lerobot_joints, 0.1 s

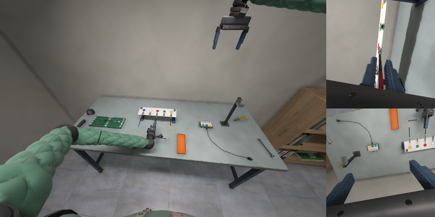R joints 124 47 -107 93 -67 97 -136, 800 -298 741, 0 0 -100, 0 100 0, 110. L joints 56 36 -108 97 -48 -70 -154, 792 103 119, 99 -14 -1, 0 12 -99, 16. Torso joints 915. Camera 150 2 881, 74 3 -67, 4 -100 0
{"right_j1.pos": 123.8, "right_j2.pos": 46.9, "right_j3.pos": -106.7, "right_j4.pos": 92.6, "right_j5.pos": -67.4, "right_j6.pos": 97.4, "right_j7.pos": -136.1, "right_grip.pos": 100, "left_j1.pos": 56.2, "left_j2.pos": 36.0, "left_j3.pos": -107.7, "left_j4.pos": 96.8, "left_j5.pos": -48.4, "left_j6.pos": -70.5, "left_j7.pos": -154.2, "left_grip.pos": 15, "t1.pos": 914.8}

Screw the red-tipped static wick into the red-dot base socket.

{"right_j1.pos": 123.9, "right_j2.pos": 46.9, "right_j3.pos": -106.7, "right_j4.pos": 92.6, "right_j5.pos": -67.4, "right_j6.pos": 97.4, "right_j7.pos": -136.1, "right_grip.pos": 100, "left_j1.pos": 52.1, "left_j2.pos": 36.6, "left_j3.pos": -102.5, "left_j4.pos": 96.1, "left_j5.pos": -52.4, "left_j6.pos": -68.9, "left_j7.pos": -132.0, "left_grip.pos": 15, "t1.pos": 914.8}
